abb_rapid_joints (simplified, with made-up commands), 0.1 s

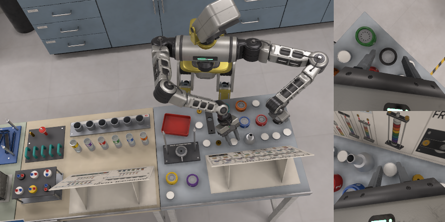R joints 102 -7 -118 96 -120 46 82, 418 161 22, 43 37 -82, 65 -76 -1, 39. L joints 100 80 -108 126 85 -107 -3, 274 386 58, -28 32 -91, 76 65 0, 74. Torso joints 309. Base. Camera 1126 25 1625, -47 -12 -88, -10 99 -8
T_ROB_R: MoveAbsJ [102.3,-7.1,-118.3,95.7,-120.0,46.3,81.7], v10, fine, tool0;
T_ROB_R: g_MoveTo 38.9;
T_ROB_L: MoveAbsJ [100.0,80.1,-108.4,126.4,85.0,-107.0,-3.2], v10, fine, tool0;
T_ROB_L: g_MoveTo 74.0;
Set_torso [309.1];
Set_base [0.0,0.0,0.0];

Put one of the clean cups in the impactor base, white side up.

T_ROB_R: MoveAbsJ [102.3,-7.0,-118.2,95.8,-119.9,46.3,81.6], v10, fine, tool0;
T_ROB_R: g_MoveTo 28.9;
